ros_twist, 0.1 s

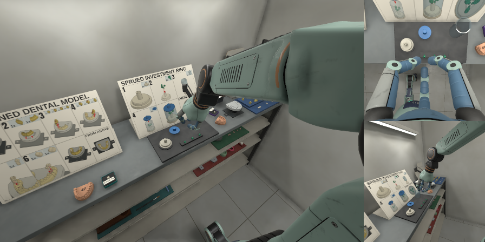R 411 -88 171, 45 1 -89, -44 -87 -23, 17, tips 0 -16 147, 15 9 146, -14 9 146. Base. Camera 52 165 558, 64 -40 -66, -53 -85 0

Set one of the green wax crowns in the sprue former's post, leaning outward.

twist: {linear: {x: -0.005, y: 0.001, z: -0.092}, angular: {x: 0.00, y: 0.00, z: 0.00}}
gripper: {position: 0.017}
thumb: {thumb_x: 0.000, thumb_y: 0.000, thumb_z: 0.000}
index: {index_x: 0.000, index_y: 0.000, index_z: 0.000}
middle: {middle_x: 0.000, middle_y: 0.000, middle_z: 0.000}
cmd_vel: {linear: {x: 0.000, y: 0.000}, angular: {z: 0.00}}
